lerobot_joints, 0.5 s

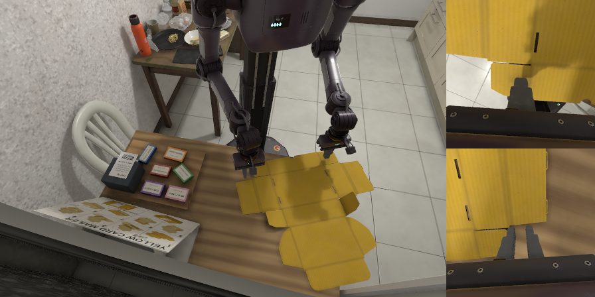R joints -16 5 -12 104 1 -82 12, 386 -169 57, 12 0 -99, 0 -100 0, 16. L joints -19 4 -11 104 3 -80 8, 356 177 34, 7 0 -100, -1 -100 0, 0. Torso joints 908. Base. Camera 804 -309 906, -55 6 -83, 18 98 -5
{"right_j1.pos": -15.5, "right_j2.pos": 4.7, "right_j3.pos": -11.6, "right_j4.pos": 104.4, "right_j5.pos": 0.5, "right_j6.pos": -81.6, "right_j7.pos": 12.1, "right_grip.pos": 15, "left_j1.pos": -19.2, "left_j2.pos": 4.1, "left_j3.pos": -10.7, "left_j4.pos": 103.6, "left_j5.pos": 3.2, "left_j6.pos": -80.0, "left_j7.pos": 7.7, "left_grip.pos": 0, "t1.pos": 908.3, "forward.pos": 0.0, "left.pos": 0.0, "turn_left.pos": 0.0}

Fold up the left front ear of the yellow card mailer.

{"right_j1.pos": -0.3, "right_j2.pos": 2.6, "right_j3.pos": -27.1, "right_j4.pos": 90.1, "right_j5.pos": 6.6, "right_j6.pos": -82.7, "right_j7.pos": 20.9, "right_grip.pos": 84, "left_j1.pos": -19.3, "left_j2.pos": 4.1, "left_j3.pos": -10.7, "left_j4.pos": 103.7, "left_j5.pos": 3.2, "left_j6.pos": -80.0, "left_j7.pos": 7.7, "left_grip.pos": 0, "t1.pos": 908.3, "forward.pos": 0.2, "left.pos": 0.0, "turn_left.pos": 0.0}
